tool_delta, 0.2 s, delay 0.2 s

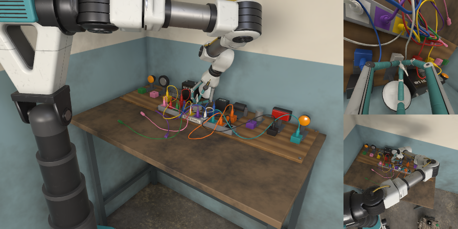R 121 549 1208, -31 87 39, -54 -50 68, 7, tips 0 -9 197, 8 5 198, -9 6 198. Base. Camera 608, -1 46 89, 100 1 0

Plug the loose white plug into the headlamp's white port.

R501496504499502501520t500521492i471483484m529482485 B500500500
